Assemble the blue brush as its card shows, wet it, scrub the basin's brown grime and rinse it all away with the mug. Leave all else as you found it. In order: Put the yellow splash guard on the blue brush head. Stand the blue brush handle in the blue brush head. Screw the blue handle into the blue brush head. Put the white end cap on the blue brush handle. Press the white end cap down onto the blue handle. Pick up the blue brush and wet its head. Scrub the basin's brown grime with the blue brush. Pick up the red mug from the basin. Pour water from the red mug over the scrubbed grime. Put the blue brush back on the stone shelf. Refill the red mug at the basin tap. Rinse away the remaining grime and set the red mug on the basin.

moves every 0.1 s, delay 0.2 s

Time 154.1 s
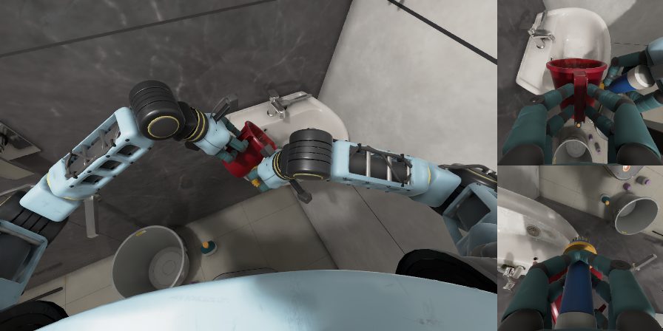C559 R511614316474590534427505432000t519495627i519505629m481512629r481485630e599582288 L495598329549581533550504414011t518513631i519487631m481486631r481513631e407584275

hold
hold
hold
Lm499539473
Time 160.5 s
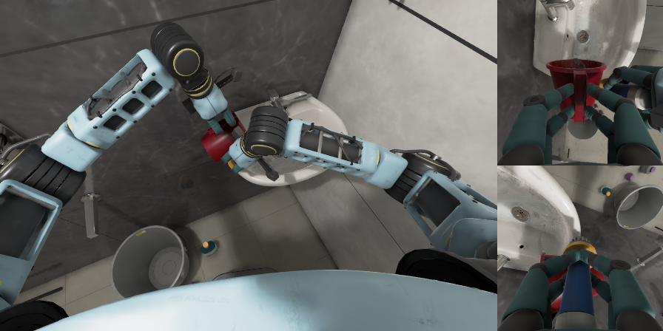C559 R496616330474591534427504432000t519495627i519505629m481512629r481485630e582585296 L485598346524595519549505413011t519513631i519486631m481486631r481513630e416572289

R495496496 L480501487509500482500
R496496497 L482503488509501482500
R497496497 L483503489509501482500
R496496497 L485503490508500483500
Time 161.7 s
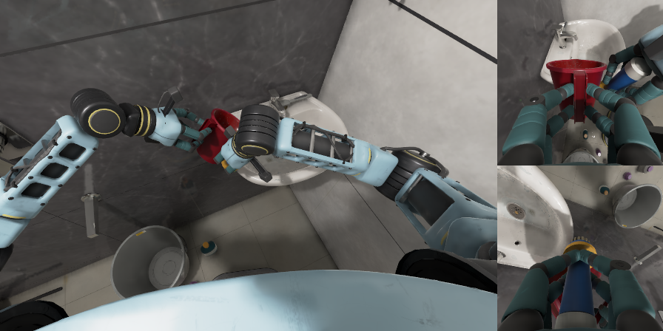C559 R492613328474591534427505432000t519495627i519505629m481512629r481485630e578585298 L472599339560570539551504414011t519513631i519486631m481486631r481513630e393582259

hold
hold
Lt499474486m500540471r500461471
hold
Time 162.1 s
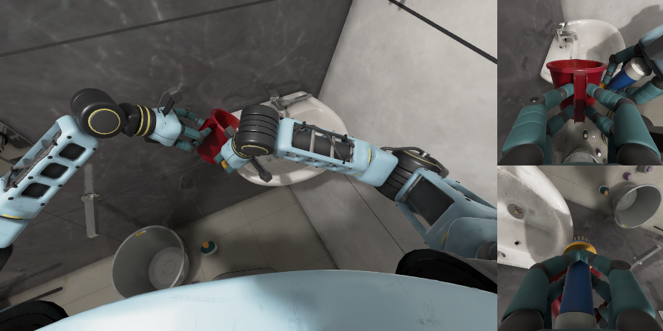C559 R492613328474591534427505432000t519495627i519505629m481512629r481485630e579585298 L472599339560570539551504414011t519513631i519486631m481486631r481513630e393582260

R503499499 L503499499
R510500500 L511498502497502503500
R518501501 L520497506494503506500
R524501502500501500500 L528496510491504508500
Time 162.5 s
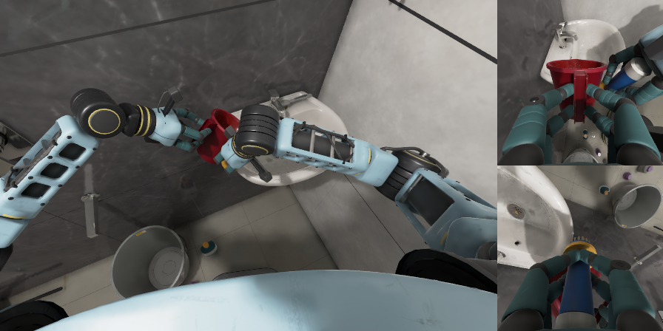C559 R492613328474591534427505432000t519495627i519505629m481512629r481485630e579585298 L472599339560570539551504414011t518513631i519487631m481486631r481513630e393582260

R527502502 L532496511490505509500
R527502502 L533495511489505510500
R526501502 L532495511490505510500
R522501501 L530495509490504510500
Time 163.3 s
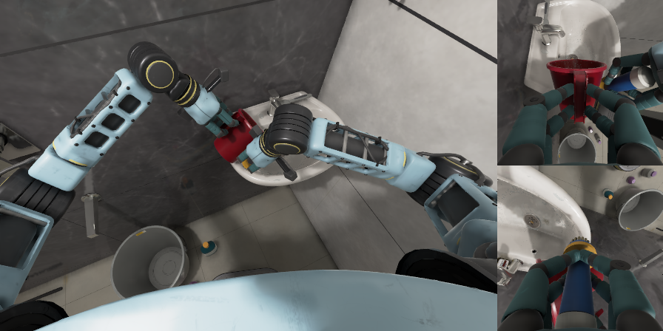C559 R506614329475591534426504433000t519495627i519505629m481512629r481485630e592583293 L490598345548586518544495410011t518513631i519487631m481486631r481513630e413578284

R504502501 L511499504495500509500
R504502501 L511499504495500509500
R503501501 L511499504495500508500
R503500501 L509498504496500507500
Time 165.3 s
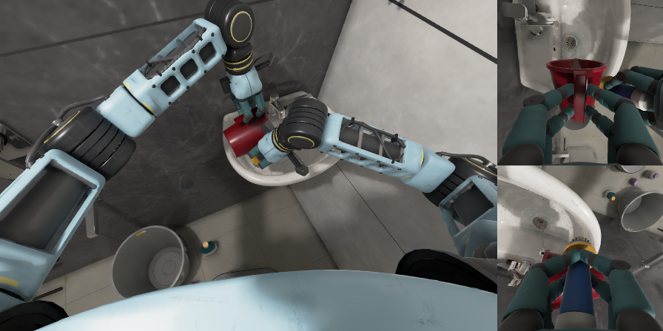C559 R512614332475591534426505433000t519495627i519505629m481512629r481485630e597580291 L503596352516599500545492411011t518513631i519487631m481486631r481513630e442561299

hold
hold
L499499498t500474487m500540470
hold
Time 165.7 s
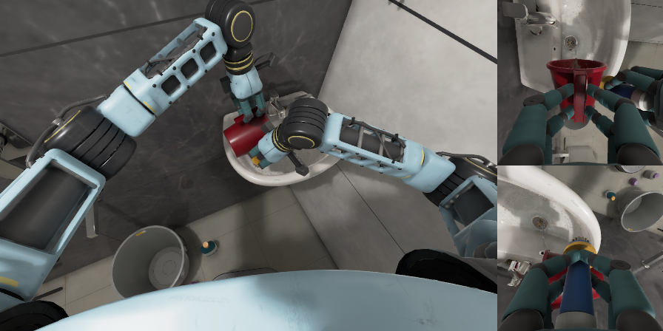C559 R512614332475591534426505433000t519495627i519505629m481512629r481485630e597580291 L503596352516599500545493411011t518513631i519487631m481486631r481513630e443560299

hold
hold
hold
hold
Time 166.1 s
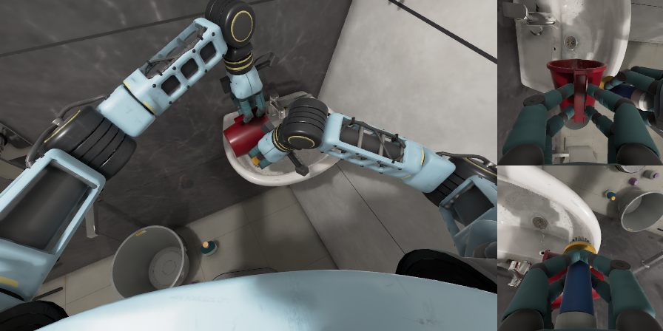C559 R512614332475591534426505433000t519495627i519505629m481512629r481485630e597580291 L503596352516599500545493411011t518514631i519487631m481486631r481513630e442560299

hold
hold
hold
hold
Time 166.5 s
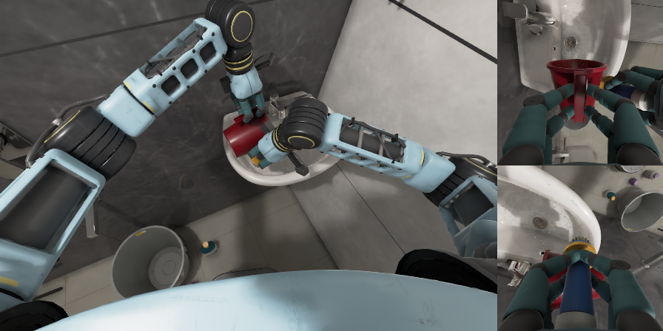C559 R512614332475591534426505433000t519495627i519505629m481512629r481485630e597580291 L503596352516599500545493411011t518514631i519487631m481486631r481513630e442560299

hold
hold
hold
hold
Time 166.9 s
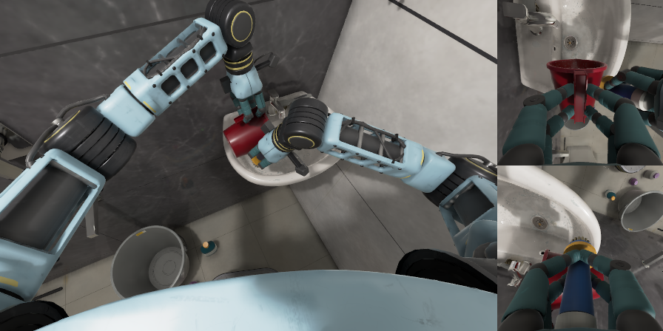C559 R512614332475591534426505433000t519495627i519505629m481512629r481485630e597580291 L503596352516599500545493411011t518514631i519487631m481486631r481513630e442560299

hold
hold
hold
hold
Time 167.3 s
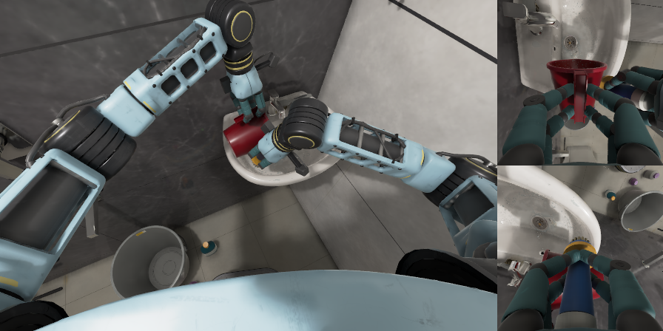C559 R512614332475591534426505433000t519495627i519505629m481512629r481485630e597580291 L503596352516599500545493411011t518514631i519487631m481486631r481513630e442560299

hold
hold
hold
hold
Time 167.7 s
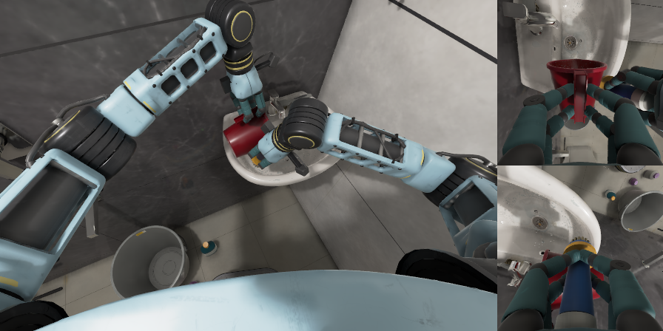C559 R512614332475591534426505433000t519495627i519505629m481512629r481485630e597580291 L503596352516599500545493411011t518514631i519487631m481486631r481513630e442560299

hold
hold
hold
hold
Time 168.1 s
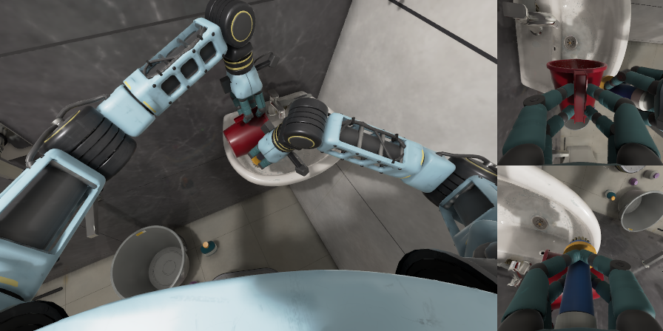C559 R512614332475591534426505433000t519495627i519505629m481512629r481485630e597580291 L503596352516599500545493411011t518514631i519487631m481486631r481513630e442560299

hold
hold
hold
hold
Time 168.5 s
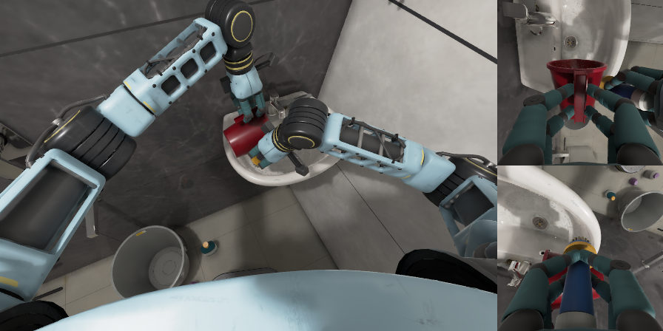C559 R512614332475591534426505433000t519495627i519505629m481512629r481485630e597580291 L503596352516599500545493411011t518514631i519487631m481486631r481513630e442560299

hold
hold
hold
hold
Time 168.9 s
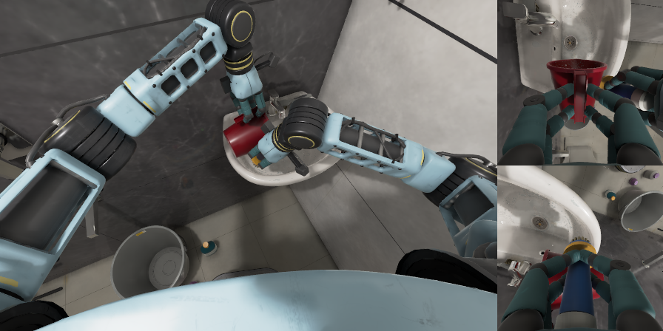C559 R512614332475591534426505433000t519495627i519505629m481512629r481485630e597580291 L503596352516599500545493411011t518514631i519487631m481486631r481513630e442560299

hold
hold
hold
hold
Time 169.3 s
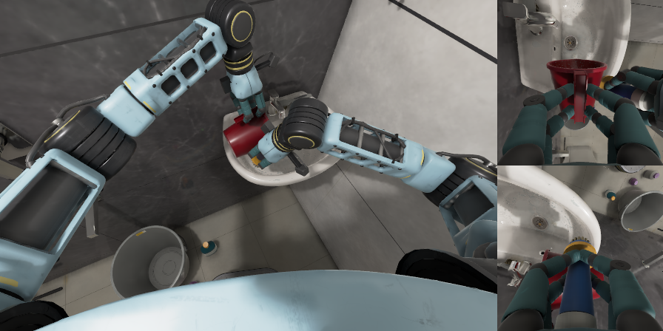C559 R512614332475591534426505433000t519495627i519505629m481512629r481485630e597580291 L503596352516599500545493411011t518514631i519487631m481486631r481513630e442560299

hold
hold
hold
hold
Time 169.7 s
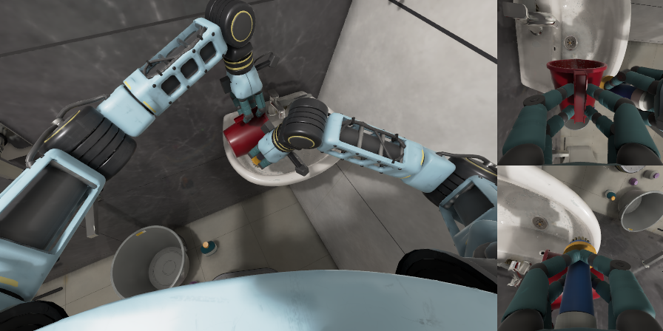C559 R512614332475591534426505433000t519495627i519505629m481512629r481485630e597580291 L503596352516599500545493411011t518514631i519487631m481486631r481513630e442560299

hold
hold
hold
hold
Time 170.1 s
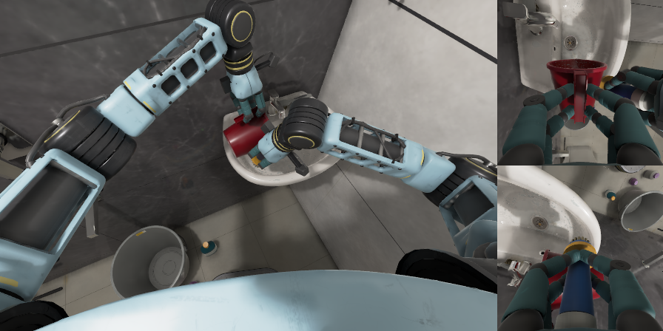C559 R512614332475591534426505433000t519495627i519505629m481512629r481485630e597580291 L503596352516599500545493411011t518514631i519487631m481486631r481513630e442560299

hold
hold
hold
hold
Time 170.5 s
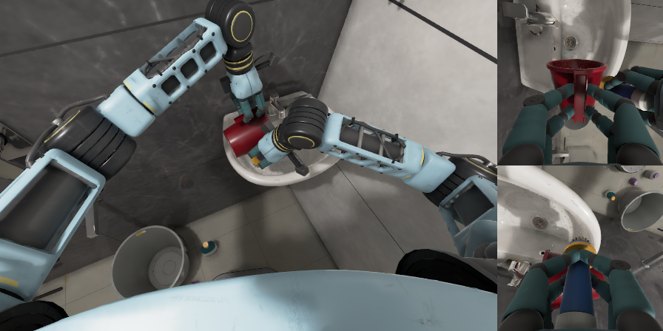C559 R512614332475591534426505433000t519495627i519505629m481512629r481485630e597580291 L503596352516599500545493411011t518514631i519487631m481486631r481513630e442560299

R501498495 L490499494502500495500t501474486m499541469
R503497491 L481499489506500489500e461518493
R506497487 L472499484508500484500
R507497487500502500500 L467498481510500481500
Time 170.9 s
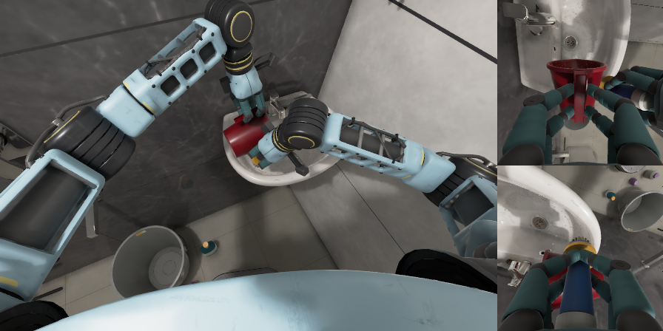C559 R512614332475591534426505433000t519495627i519505629m481512629r481485630e597580290 L503596352517599501545493411011t519513631i519487631m481486631r481513630e441561299

R510497492499505500500 L465498480510500480500
R514498500499508500500 L466499480511500480500
R516499506498509500500 L467501480511499480500
R516500509498510499500 L469503479511499480500
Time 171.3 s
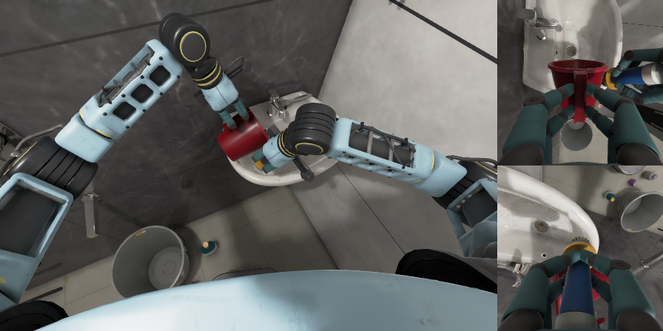C559 R515613328475591534425504434000t519495627i519505629m481512629r481485630e601580288 L493596347537592512543494410011t519513631i519487631m481486631r481513630e421572291

R516500510498510499500 L471506477511499480500
R515500510498510499500 L472508476511499480500
R515500511498511500500 L475511475511499480500
R515500511498511500500 L477513474511498481500
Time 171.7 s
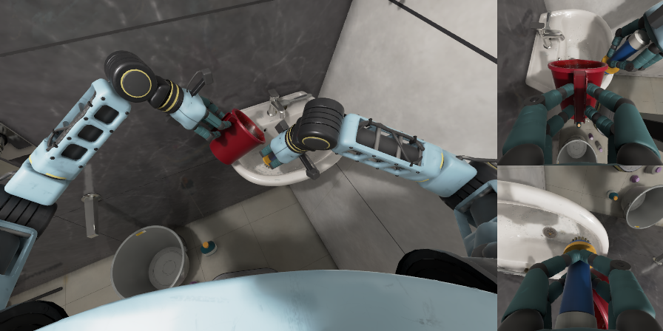C559 R521613331480591535418503443000t519495627i519505629m481512629r481485630e603578287 L483596341558578524543496410011t519513631i519487631m481486631r481513630e403581274

R515500511498511500500 L479515473511498481500
R516500511498510500500 L479516472511498480500
R516499512499510500500 L479517472511498480500
R515499511499510500500 L480517473511497480500
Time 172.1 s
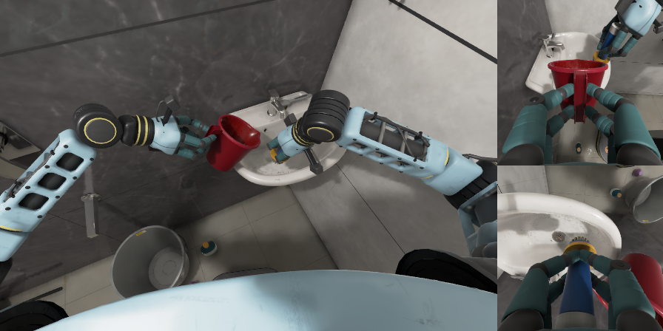C559 R527613336484593534411502454000t519495627i519505629m481512629r481485630e604577287 L475600332574558535544498410011t519513631i519487631m481486631r481513630e392585252

R515500511499511500500 L480517474511497481500
R515500511498510500500 L480518474511497481500
R515500511498510500500 L481517476511497482500
R513499509499508500500 L484515478510497484500
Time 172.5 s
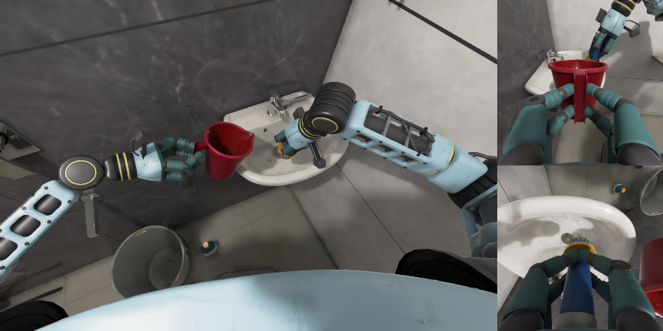C559 R532613340488593534406501466000t519495627i519505629m481512629r481485630e605577287 L468605323584533543546499411011t519513631i519487631m481486631r481513630e388585231

R509500505 L490509485507498489500
R504499502500503499500
hold
hold
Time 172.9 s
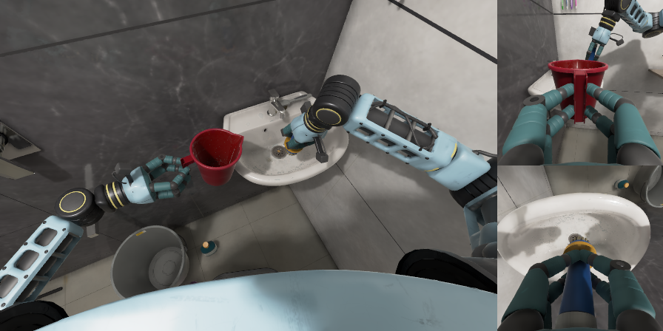C559 R536613344491594534403500475000t519495627i519505629m481512629r481485630e606576287 L462610316586512549549500413011t519513631i519487631m481486631r481513630e397592216

R500500499
hold
hold
R501499498
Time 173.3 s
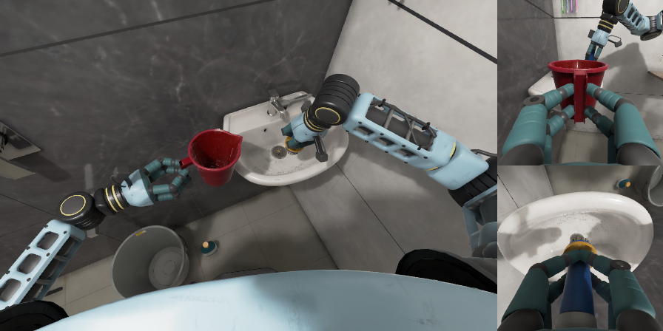C559 R537613344493594533403501477000t519495627i519505629m481512629r481485630e605576287 L461610316587510549549500413011t519513631i519487631m481486631r481513630e398593215

hold
hold
R501500499
hold
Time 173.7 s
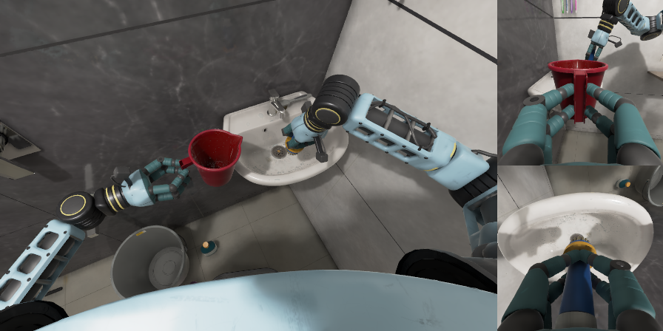C559 R537614344493594534403501477000t519495627i519505629m481512629r481485630e605576287 L461610316587510549549500413011t519513631i519487631m481486631r481513630e398593215

hold
hold
hold
hold
